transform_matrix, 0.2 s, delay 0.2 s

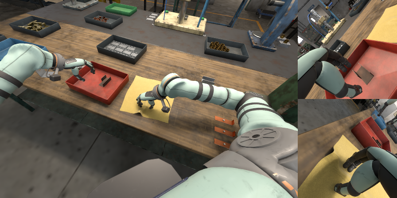R 408 -172 12, 0 0 -100, 68 73 0, 36, tips 10 14 104, 18 62 105, 3 63 105. L 617 37 107, 5 -20 -98, -45 87 -20, 43, tips 13 -12 104, 18 -67 105, 3 -67 106. Camera 132 -34 495, 52 -29 -81, -42 -91 5
right matrix: -0.729 0.685 0.005 0.408 0.685 0.729 0.000 -0.172 -0.003 0.003 -1.000 0.012; gripper: 0.036; thumb: 0.010 0.014 0.104; index: 0.018 0.062 0.105; middle: 0.003 0.063 0.105
left matrix: -0.890 -0.453 0.051 0.617 -0.454 0.869 -0.197 0.037 0.045 -0.198 -0.979 0.107; gripper: 0.043; thumb: 0.013 -0.012 0.104; index: 0.018 -0.067 0.105; middle: 0.003 -0.067 0.106

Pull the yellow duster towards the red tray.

right matrix: -0.729 0.684 0.002 0.395 0.684 0.729 0.006 -0.152 0.002 0.006 -1.000 0.009; thumb: 0.012 0.015 0.104; index: 0.017 0.063 0.105; middle: 0.003 0.064 0.105
left matrix: -0.940 -0.337 0.058 0.609 -0.342 0.925 -0.163 0.031 0.002 -0.173 -0.985 0.110; gripper: 0.044; thumb: 0.012 -0.012 0.104; middle: 0.003 -0.067 0.105
